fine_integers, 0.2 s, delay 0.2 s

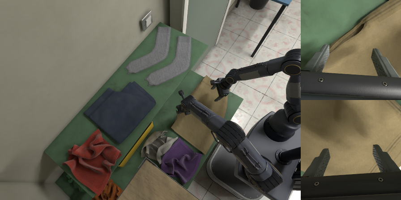R 477 -143 849, 20 19 -96, 68 -73 0, 79. L 585 68 849, 14 -11 -98, -62 -78 0, 78. Base. Camera 406 490 2070, 30 -27 -91, -81 -58 -10
47741,-14279,84894,-28075,-11005,-3906,7906,58468,6758,84948,28968,-10153,2692,7764,0,0,0

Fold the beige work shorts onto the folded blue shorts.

44477,-10343,84569,-29482,-7352,-4517,7906,58666,3412,84556,30079,-6495,3442,7954,-10,-10,0
